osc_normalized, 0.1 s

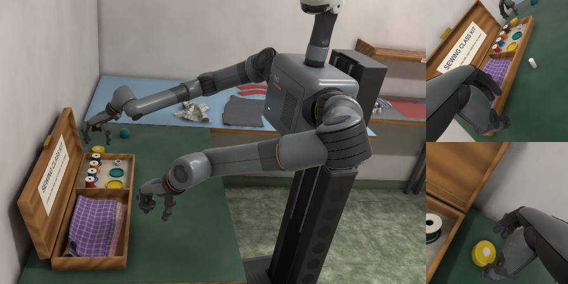R 695 -367 857, -1 0 -100, 94 -35 -1, 64, tips 16 6 124, 27 87 124, 6 87 125, -13 40 66. L 553 184 937, 1 1 -100, -65 76 0, 40, tips 17 -19 124, 26 -75 125, 6 -75 125, -13 -40 67. Camera 715 984 1625, -31 -82 -48, -95 29 12

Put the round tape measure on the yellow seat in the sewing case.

[-0.002, 0.004, -0.022, 0.000, 0.000, 0.000, -0.34, 0.000, 0.000, 0.000, 0.000, 0.000, 0.000, 0.000, 0.000, 0.000, 0.000, 0.000, 0.000, 0.000, 0.000, 0.000, 0.000, 0.000, 0.000, 0.17, 0.000, 0.000, 0.000, 0.000, 0.000, 0.000, 0.000, 0.000, 0.000, 0.000, 0.000, 0.000]
